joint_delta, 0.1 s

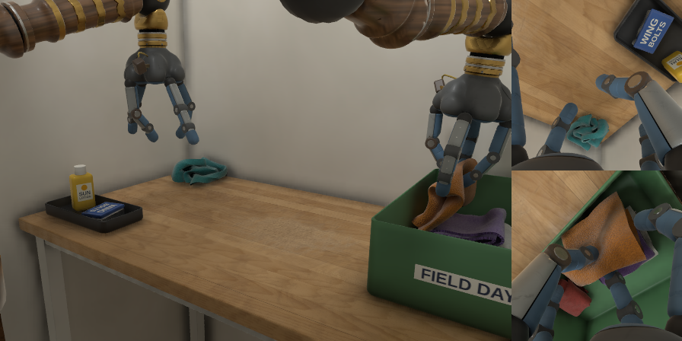R joints 14 20 7 74 5 -96 74, 657 -399 139, 1 13 -99, -6 -99 -13, 7, tips 0 -10 179, 73 0 179, 0 17 181, -91 0 179. L joints -54 -5 43 110 4 -106 -3, 500 179 189, 0 -1 -100, -97 26 0, 47, tips 0 12 179, 129 0 171, 0 -55 179, -116 0 177. Torso joints 665. Base. Camera -181 -481 339, 83 50 -25, 52 -86 0

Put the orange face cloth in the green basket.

R506505505487510503490493t500504498i500500500m500491496r500500500 Li500500500m500500500r500500500 B500500500
